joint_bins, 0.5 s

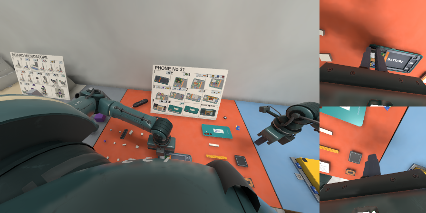R joints 86 47 -102 90 -93 74 -9, 499 -255 94, 1 0 -100, 80 -60 1, 0. L joints 52 42 -89 129 53 -88 -73, 273 122 28, -1 0 -100, 34 -94 0, 12. Torso joints 390. Base. Head 28 47. Camera 99 38 557, 60 32 -73, 47 -88 0

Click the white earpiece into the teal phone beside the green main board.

128 128 128 128 128 128 128 0 126 125 126 125 122 128 131 22 128 128 128 128 128 128
